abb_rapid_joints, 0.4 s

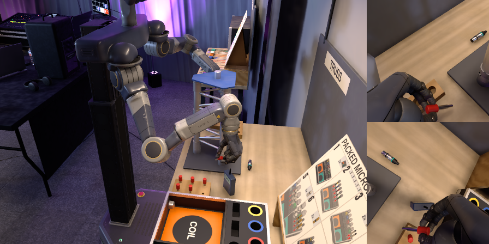R joints 43 47 -51 89 40 -114 22, 451 -250 169, -56 5 -83, 82 -5 -56, 8, tips 15 35 124, 24 59 126, 6 57 125, -10 42 56, -22 42 51. L joints 65 76 -116 98 67 -37 38, 457 211 84, -20 -22 -95, -97 19 16, 8, tips 15 -34 124, 23 -58 125, 6 -55 125, -10 -43 56, -22 -42 51. Torso joints 608. Base. Camera 497 -1200 861, -17 85 -49, 98 19 -2
T_ROB_R: MoveAbsJ [42.5,47.5,-51.5,89.2,39.5,-114.0,22.4], vmax, fine, tool0;
T_ROB_R: g_MoveTo 8.1;
T_ROB_R: Set_thumb [15.4,34.7,124.3];
T_ROB_R: Set_index [24.1,58.5,125.9];
T_ROB_R: Set_middle [6.3,57.1,125.0];
T_ROB_R: Set_ring [-10.0,42.0,56.3];
T_ROB_R: Set_little [-21.8,41.5,51.3];
T_ROB_L: MoveAbsJ [65.5,76.5,-115.9,98.5,66.5,-36.6,38.0], vmax, fine, tool0;
T_ROB_L: g_MoveTo 7.8;
T_ROB_L: Set_thumb [15.0,-33.8,124.0];
T_ROB_L: Set_index [23.5,-58.1,124.8];
T_ROB_L: Set_middle [6.4,-55.0,125.2];
T_ROB_L: Set_ring [-10.4,-43.4,55.5];
T_ROB_L: Set_little [-21.9,-41.8,50.9];
Set_torso [608.1];
Set_base [0.0,0.0,0.0];

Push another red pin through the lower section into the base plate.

T_ROB_R: MoveAbsJ [41.7,54.8,-53.8,72.1,60.8,-107.7,22.3], vmax, fine, tool0;
T_ROB_R: g_MoveTo 0.0;
T_ROB_R: Set_thumb [16.5,45.8,121.0];
T_ROB_R: Set_index [22.7,52.1,123.7];
T_ROB_R: Set_middle [6.0,52.5,122.8];
T_ROB_R: Set_ring [-10.4,41.5,56.8];
T_ROB_R: Set_little [-21.3,41.1,51.6];
T_ROB_L: MoveAbsJ [66.7,66.5,-111.1,85.6,100.4,-35.8,-0.3], vmax, fine, tool0;
T_ROB_L: g_MoveTo 0.0;
T_ROB_L: Set_thumb [15.4,-42.7,121.6];
T_ROB_L: Set_index [22.6,-53.8,123.5];
T_ROB_L: Set_middle [5.7,-50.0,122.8];
T_ROB_L: Set_ring [-10.1,-42.8,55.6];
T_ROB_L: Set_little [-21.5,-41.7,51.1];
Set_base [-0.1,-0.1,0.0];
